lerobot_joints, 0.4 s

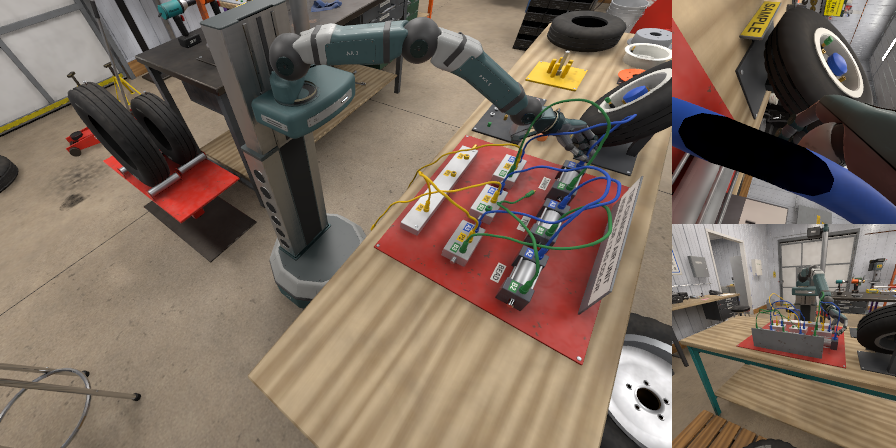R joints -29 78 49 -13 -59, 811 396 954, 78 -15 -60, 29 95 14, 8, tips 14 35 124, 25 58 125, 5 57 124. Torso joints 738. Base. Camera 737 -576 1570, -45 44 -78, 77 63 -8
{"j1.pos": -29.3, "j2.pos": 77.7, "j3.pos": 48.9, "j4.pos": -13.0, "j5.pos": -59.1, "grip.pos": 8, "thumb_x.pos": 13.8, "thumb_y.pos": 34.8, "thumb_z.pos": 123.9, "index_x.pos": 24.6, "index_y.pos": 58.5, "index_z.pos": 125.4, "middle_x.pos": 5.3, "middle_y.pos": 56.5, "middle_z.pos": 124.4, "t1.pos": 738.4, "forward.pos": 0.0, "left.pos": 0.0, "turn_left.pos": 0.0}

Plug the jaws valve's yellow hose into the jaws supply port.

{"j1.pos": -29.3, "j2.pos": 77.8, "j3.pos": 48.8, "j4.pos": -13.0, "j5.pos": -59.1, "grip.pos": 23, "thumb_x.pos": 15.5, "thumb_y.pos": 28.2, "thumb_z.pos": 124.4, "index_x.pos": 24.0, "index_y.pos": 65.4, "index_z.pos": 125.5, "middle_x.pos": 6.1, "middle_y.pos": 65.3, "middle_z.pos": 125.0, "t1.pos": 738.5, "forward.pos": -0.1, "left.pos": 0.0, "turn_left.pos": 0.0}
